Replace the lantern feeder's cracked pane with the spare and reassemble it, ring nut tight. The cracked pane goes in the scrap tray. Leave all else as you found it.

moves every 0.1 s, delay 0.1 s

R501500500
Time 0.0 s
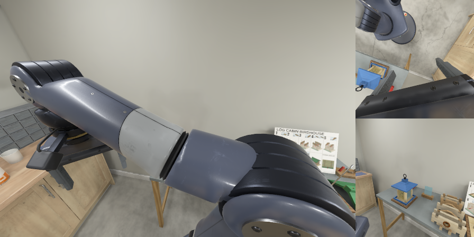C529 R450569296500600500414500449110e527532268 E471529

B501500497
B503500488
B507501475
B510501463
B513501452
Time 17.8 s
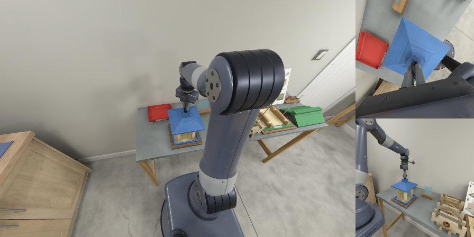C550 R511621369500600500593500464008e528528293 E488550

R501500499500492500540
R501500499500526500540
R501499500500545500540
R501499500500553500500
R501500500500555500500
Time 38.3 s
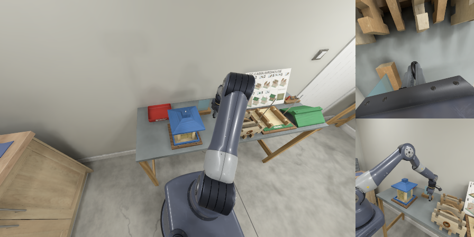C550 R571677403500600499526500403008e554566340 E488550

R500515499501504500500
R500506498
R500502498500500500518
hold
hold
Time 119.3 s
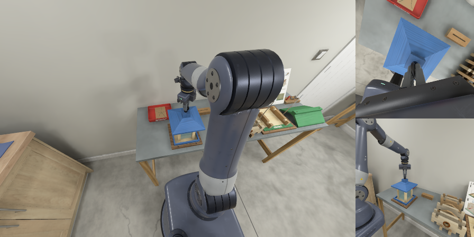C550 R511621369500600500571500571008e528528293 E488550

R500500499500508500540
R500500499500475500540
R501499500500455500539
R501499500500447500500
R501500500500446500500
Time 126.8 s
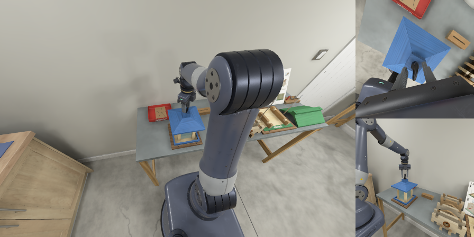C550 R511621369500600500533500594048e528528293 E488550

R500499499500445500500
R500499500500445500500
R501500500500445500500
R501500500500444500500
R501499499500445500500
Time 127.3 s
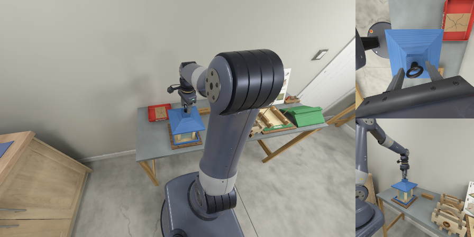C550 R511621369500600500435500576057e528528293 E488550

R500499499500446500460
R501500499500444500460
R501500500500445500460
R501500500500450499460
R500499499500461499462
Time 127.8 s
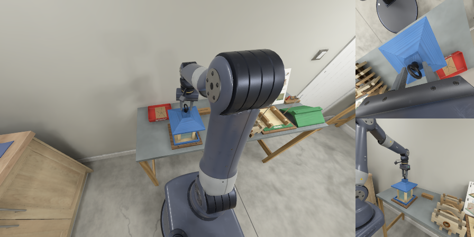C550 R511621369500600500401500484033e528528293 E488550

R500499499500493500500
R501500499500526500500
R501500500500545500500
R500500500500552500500
R500500500500555500500
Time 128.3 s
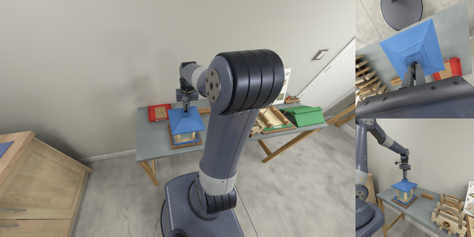C550 R511621369500600500400500509008e528528293 E488550

R500500500500555500500
R500500499500555500500
R500500499500555500500
R500500499500556500500
R500500499500555500500
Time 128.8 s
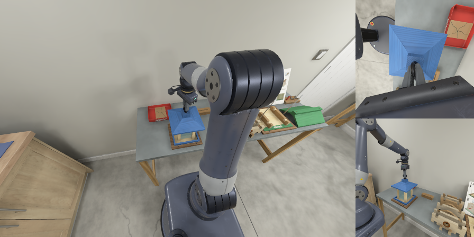C550 R511621369500600500457500590008e527528293 E488550

R500500499500555500500
R500500499500555500500
R500500499500555500500
R500500499501555500500
R500500499501550500500
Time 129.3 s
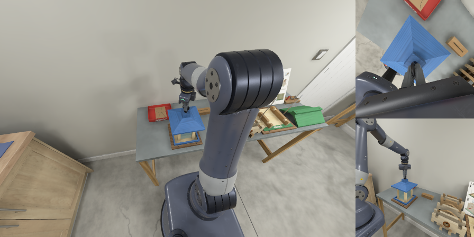C550 R511621369500600500555500583008e527528294 E488550

R500500499500543500500
R500500499500526500500
hold
hold
hold
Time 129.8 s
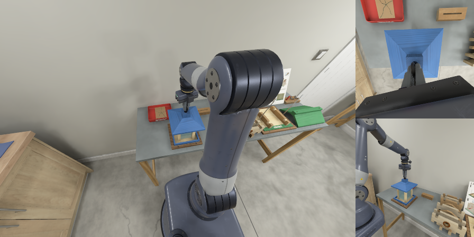C550 R511621369500600500589500545008e527528294 E488550

R501500499500482500540
R501500499500463500540
R501500500500452500540
R500499500500447500537
R500499500500445500500
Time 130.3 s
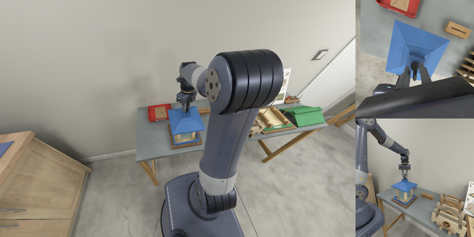C550 R511621369500600500552500586034e527528294 E488550

R501499499500445500500
R501500499500445500500
R501500500500445501500
R501500500500445500500
R501499500500445500500
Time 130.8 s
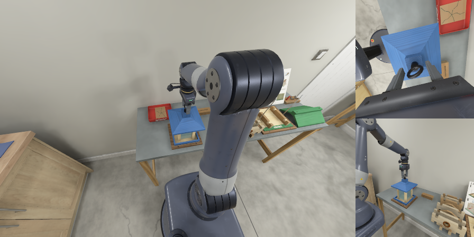C550 R511621369500600500452500588058e528528294 E488550

R500499499500445500500
R500500499500446500460
R500500499500446500460
R501499500500445500460
R501499500500449500460
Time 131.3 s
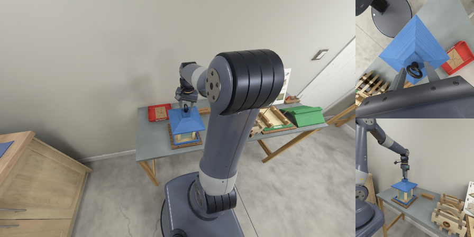C550 R511621369500600500400500504040e528528293 E488550

R501500499500460500464
R501500499500493500500
R501499500500526500500
R500499500500545500500
R500499500500553500500
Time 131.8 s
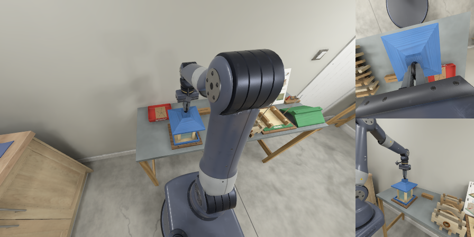C550 R511621369500600500401500488008e528528293 E488550

R501499500500555500500
R501499500500555500500
R501499500500555500500
R501499500500556500500
R501499500500556500500
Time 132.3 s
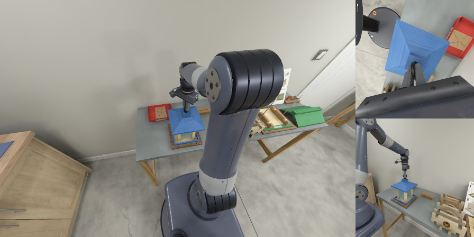C550 R511622369500600500438500579008e528528294 E488550

R501499500500556500500
R501499500500556500500
R501499500500556500500
R501499499500556500500
R501499499500555500500
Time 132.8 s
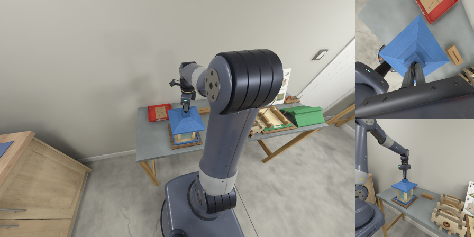C550 R511622369500600500538500593008e528528294 E488550

R501499499501550500500
R501499499501539500540
R501499499500508500540
R501499499500473500540
R500500500500454500538
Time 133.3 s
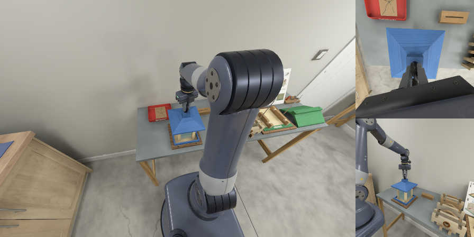C550 R511621369500600499579500561025e528528294 E488550

R500500500500447500500
R500500500500446500500
R501500499500445500500
R501500499500445500500
R501499499500445500500
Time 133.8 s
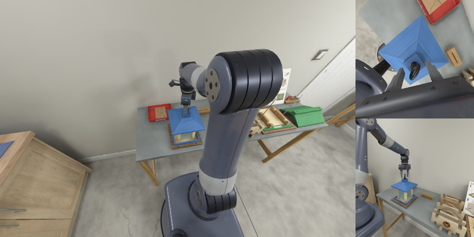C550 R511622369500600500492500600058e528528294 E488550

R501499500500445500500
R500500500500445500500
R500500500500444500500
R501499499499445500460
R501499499499445500460
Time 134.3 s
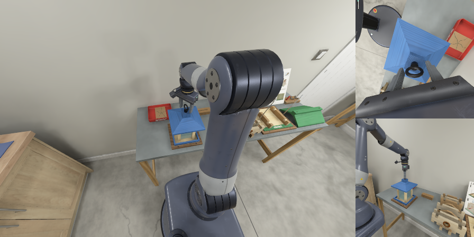C550 R511622369500600500410500544058e528528294 E488550

R501500499500445500460
R500500499500449500460
R500499500500461500463
R501499500500493500500
R501500499500526500500
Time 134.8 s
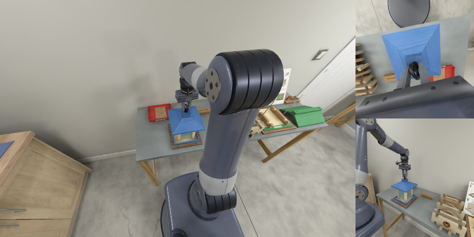C550 R511621369500600500408500462014e528528294 E488550

R501500499500545500500
R501500499500553500500
R501500499500555500500
R500500499500555500500
R500500499500556500500
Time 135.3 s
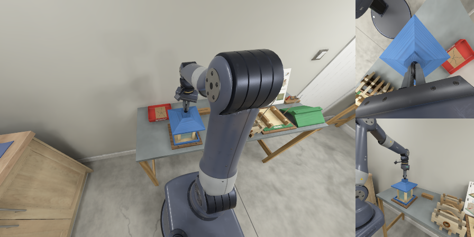C550 R511621369500600500412500547008e528528294 E488550

R500500499500556500500
R500500499500555500500
R500500499500555500500
R500500500500556500500
R500500500500555500500
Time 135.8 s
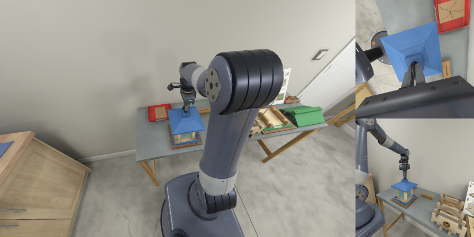C550 R511622369500600500497500600008e527528294 E488550

R500500500500555500500
R500500500500554500500
R500500500500551500500
R500500500500539500540
R500500500500507500540
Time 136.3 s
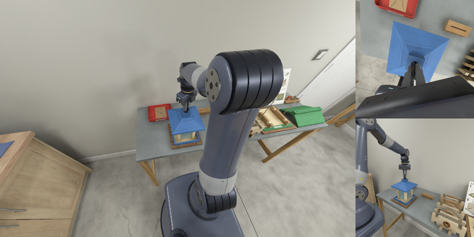C550 R511622369500600500581500558008e527528294 E488550

R501500500500474500540
R501500499500455500538
R501499499500448500500
R501499499500445500500
R501499500500445500500
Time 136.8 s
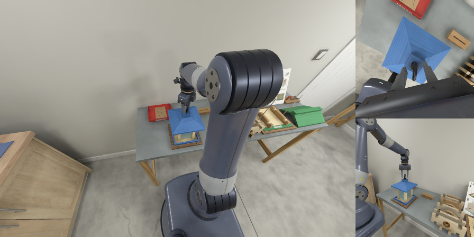C550 R511622369500600500533500594048e528528294 E488550

R500500500500445500500
R500500499500445500500
R501500499500445500500
R501499499500444500500
R501499500500444500500
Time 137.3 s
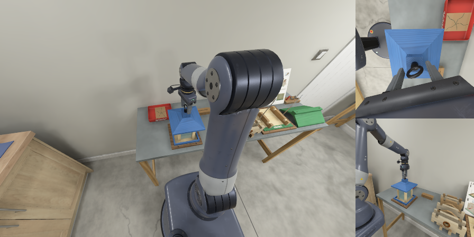C550 R511622369500600500435500576058e528528294 E488550

R501500500500445500460
R501500500500445500460
R500500499500446500460
R500499499500451500460
R500499499500458500463
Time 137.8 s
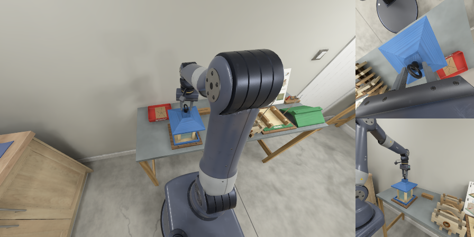C550 R511622369500600500401500484032e528528294 E488550

R501499500500475500500
hold
R501500499
hold
R501500499500503500500
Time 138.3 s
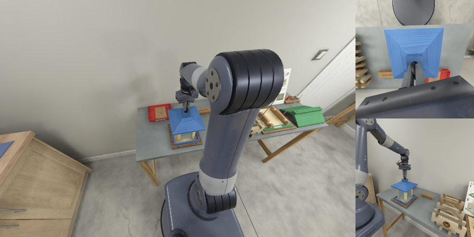C550 R511622369500600500411500454008e528528293 E488550

R501500499500518500500
R501500499500535500500
R501500499500547500500
R501500499500552500500
R501500499500555500500
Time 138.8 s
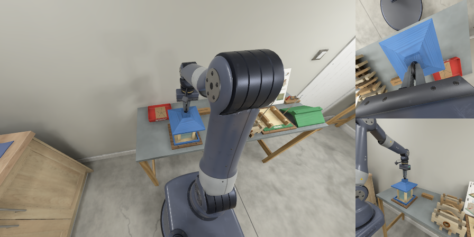C550 R511622369500600500400500509008e528528293 E488550

R500500499500555500500
R500500499500554500500
R500500499500555500500
R500500499500556500500
R500500499500556500500
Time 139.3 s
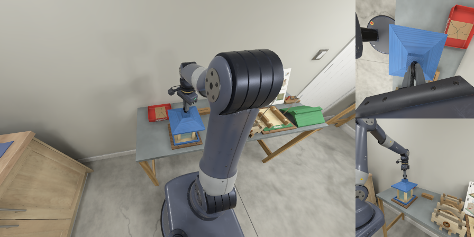C550 R511622369500600500456500590008e527528294 E488550

R500500499500556500500
R500500500500556500500
R500500500500555500500
R500500500501553500500
R500500500500498500500
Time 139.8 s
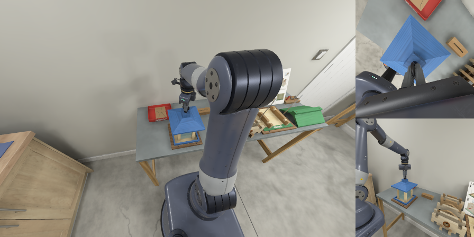C550 R511622369500600500554500584008e527528294 E488550

hold
hold
hold
hold
R501500500500498500523
hold
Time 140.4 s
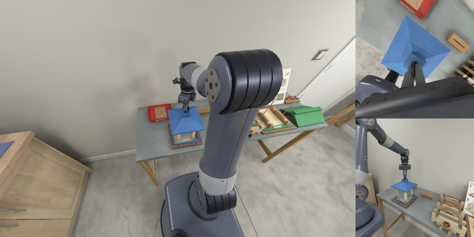C550 R511622369500600500545500589008e527528294 E488550

R501500500500499500500
R500499499
hold
hold
R501500499500500500540
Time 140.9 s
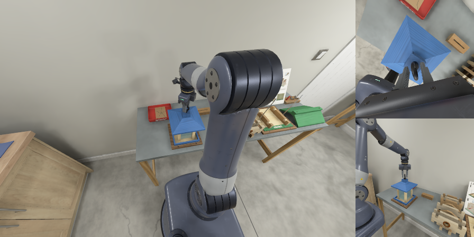C550 R511622369500600500544500590031e527528294 E488550

R501491500500500500540
R501478500500500500540
R501468498500500500540
R502462497500500500540
R505465492500500500540
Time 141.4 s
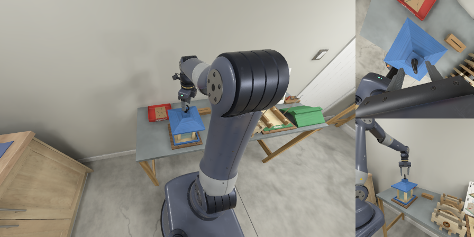C550 R511611368500600500544500590066e528527289 E488550

R509474485500500500539
R514481474
R519487465
R520491463
R519493466
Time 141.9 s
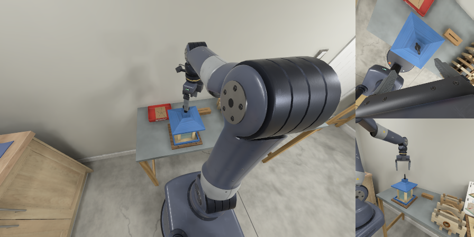C550 R519600356500600500544500590110e532524273 E488550

R514494475
R509496483
R505498491
hold
R501500499
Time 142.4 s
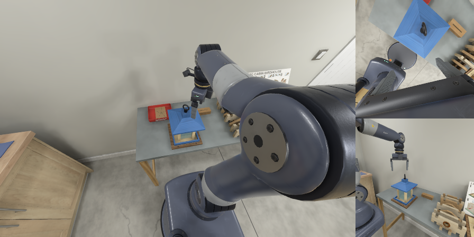C550 R524598346500600500544500590110e533524264 E488550

hold
hold
hold
hold
hold
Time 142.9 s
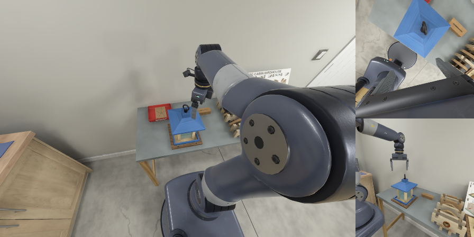C550 R524598346500600500544500590110e533524264 E488550

hold
hold
hold
hold
hold
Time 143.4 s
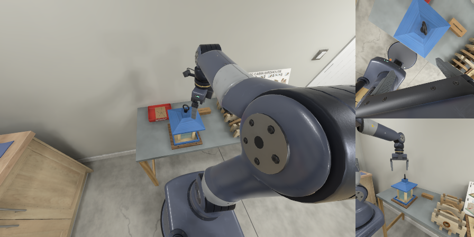C550 R524598346500600500544500590110e533524264 E488550

done
